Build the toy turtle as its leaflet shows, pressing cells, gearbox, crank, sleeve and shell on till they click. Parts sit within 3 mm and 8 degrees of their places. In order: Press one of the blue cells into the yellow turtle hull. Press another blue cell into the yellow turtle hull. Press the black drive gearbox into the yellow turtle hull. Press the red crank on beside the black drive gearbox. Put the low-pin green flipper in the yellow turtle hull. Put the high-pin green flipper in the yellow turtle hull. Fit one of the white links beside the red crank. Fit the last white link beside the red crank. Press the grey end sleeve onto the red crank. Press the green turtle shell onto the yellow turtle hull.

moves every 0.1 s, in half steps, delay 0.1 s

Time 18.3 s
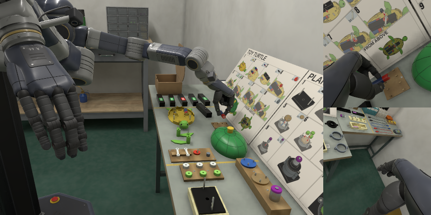C522 R460547338500600500571500429096t515488623i521606624m504606625r487607622l472604602e440539417 L558593471500600499401500488001t515464624i516440625m506456565r490459557l478460552e470543521

L406498555494506501500e438528592
L404500555494506501500e431526584
L404502555494506501500e424524579
L406502555494506503500e419524570
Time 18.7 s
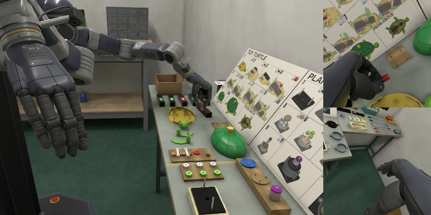C522 R460547339500600500571500430096t515488623i521606624m504606625r487607622l472604602e440539417 L541592482501600495400501492001t515464624i516440625m506455563r490458556l478459551e457548542

L409510551494506503500e416526558
L419518546494506501500e415526548
L443528531
L470532516
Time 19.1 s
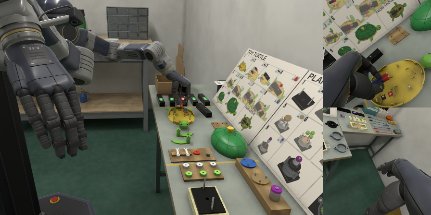C522 R460547339500600500571500429096t515488623i521606624m504606625r487607622l472604602e440539417 L519594494501600490400501496001t515464624i516440625m506455563r490458556l478459551e438554555

L488522503
L496508500500500502500
hold
hold
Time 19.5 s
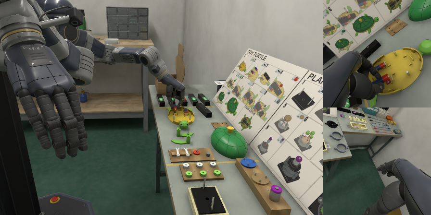C522 R460547338500600500571500429096t515488623i521606624m504606625r487607622l472604602e440539417 L515599496500599490400500497001t515464624i516440625m506455563r490458556l478459551e433557556

L498500498500496500500
L498502496500492500500
L498504496
L498506498
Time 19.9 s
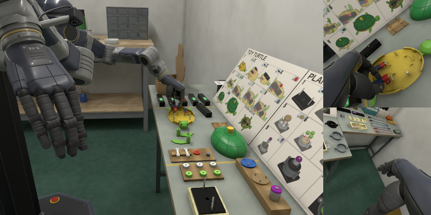C522 R460547339500600500571500429096t515488623i521606624m504606625r487607622l472604602e440539417 L515599496500599490400500494001t515464624i516440625m506455563r490458556l478459551e433558556

L498506500
L498506500502500500500
L498506500506500499500
L498506498510500499500
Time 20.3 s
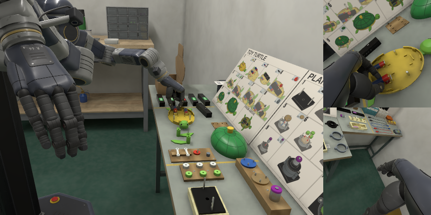C522 R460547339500600500571500429096t515488623i521606624m504606625r487607622l472604602e440539417 L515601496500600490400500493001t515464624i516440625m506455563r490458556l478459551e433558555

L498508496510500499500
L498510496510500501500
L498510498
L498512498
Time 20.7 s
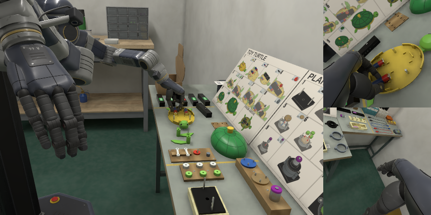C522 R460547339500600500571500429096t515488623i521606624m504606625r487607622l472604602e440539417 L515603496500600497400500493001t515464624i516440625m506455563r490458556l478459551e435558554

L498508500
L498504500t502491497i501508498r500499499
Lt500497499i500503499r500499500
Lt500501500i500499500r500501500
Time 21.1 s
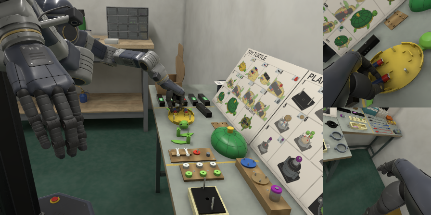C522 R460547339500600500571500429096t515488623i521606624m504606625r487607622l472604602e440540417 L515604496500600498400500493002t515464624i516440625m506455563r490458556l478459551e435558554

Lt500502500i500498500r500501500
Lt500502500i500498500
hold
L498496498
L498490500502500500500i500501500
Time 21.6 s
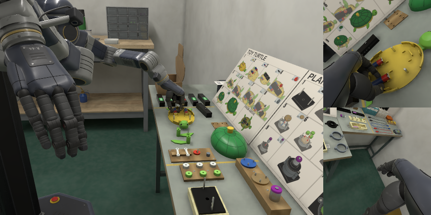C522 R460547339500600500571500429096t515488623i521606624m504606625r487607622l472604602e440540417 L515604496500600498400500493005t515466624i516438625m506455563r490458556l478459551e435559554

L500482500504500500500t501496500i500502501m500502512r500501510l501502509e512484503
L502480500
L500482498t500495500i500504500
Lt500496500i500506500
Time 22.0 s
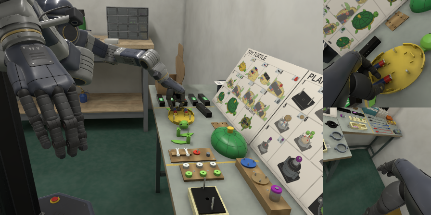C522 R460547339500600500571500429096t515488623i521606624m504606625r487607622l472604602e440540417 L516601496500600500400500493001t515464624i516439626m507457572r491460564l479461558e437556554

Lt500496500
L498504500t500496500i501505500
L498508500t500496500i501506499
L498512500t500496499i501506499m500500499r500500499l500500499
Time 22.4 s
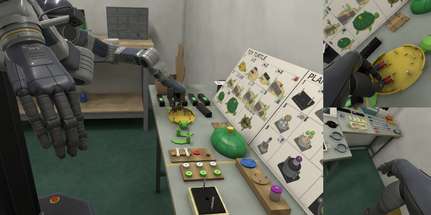C522 R460547339500600500571500429096t515488623i521606624m504606625r487607622l472604602e440540417 L516600496500600500400500493000t515460624i516444626m506457575r490459566l479461560e437556554

L498516498t500493497i501508497m500500497r500500498l500500498
Lr500500497l500500497
L498510500t501492497i501508497m500500497r500500497
L498504500m500500497r500500497l500500498
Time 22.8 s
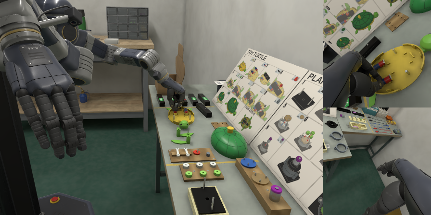C522 R460547338500600500571500429096t515488623i521606624m504606625r487607622l472604602e440540417 L516602496501600500400501493000t515459624i516447626m507457573r490459565l479461559e437557554

L498498500m500500497l500500498
L498492500
L496488500t501493498m500499498r499499498l500499498
Lt501492498
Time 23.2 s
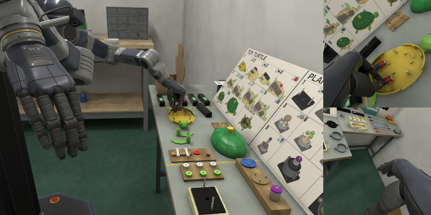C522 R460547339500600500571500429096t515488623i521606624m504606625r487607622l472604602e440540417 L516601496500600500400500493000t515458624i516448625m507457569r491459561l479461556e437557554

L498494498t501491497i502509497m500499498
Lt501490497i502510497m500500498r500499498l500500499
Lt501489496i502511496m500500497r500499498l500499498
L498496500t501488496i501513495r500499498
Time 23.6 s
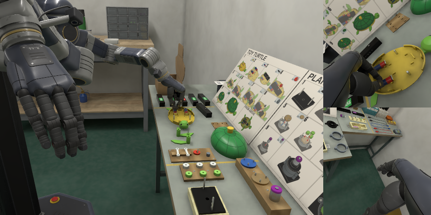C522 R460547339500600500571500429096t515488623i521606624m504606625r487607622l472604602e440540417 L516600496500600500400500493000t515458624i517447626m507456567r490459560l478459554e437556554

L498484500i502513495m500499498r500499498l501499498
L498472498t501492497i501509497m500500497r500499498l500499498
L498468498t501497499i501503499m500500499l500500499e510480503
L496470498m500501501r500501501l500501501e509480505
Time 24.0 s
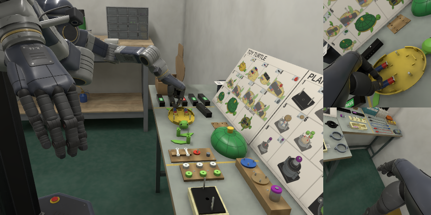C522 R460547339500600500571500429096t515488623i521606624m504606625r487607622l472604602e440540417 L516597496500600500400500493000t514458624i517448626m507455564r490457557l478458552e438555554

L498482498m500501503r500501503l501501502
L498494498m500500504r500501503l501501503
Lm500500503
hold
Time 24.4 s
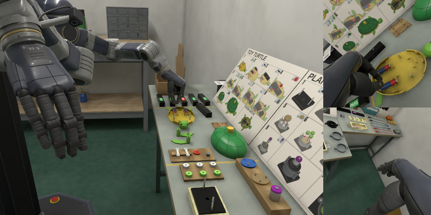C522 R460547339500600500571500429096t515488623i521606624m504606625r487607622l472604602e440540417 L516594496500600500400500493000t515458624i517447626m507456565r490458558l478459553e439552555

Lt500497498i500503499r500500501
Lt500503500i500495501m500501504
Lt500520503i500476503m499499524r500501501
Lt498541502i504460501m498479547r500500502l500500502
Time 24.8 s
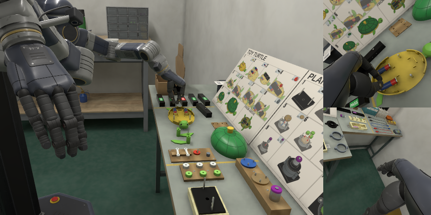C522 R460547339500600500571500429096t515488623i521606624m504606625r487607622l472604602e440540417 L516594496500600500400500493000t515460624i517445626m507457570r490458560l479459554e439552555

Lt501546499i504458498m499445551r500500502l501502503
Lt501535496i505474497m501446533r500500502l500501504
Lt501519496i504485497m502462511r500500502l501501503
Lt500509498i503492498m501483500r500500502l500500502
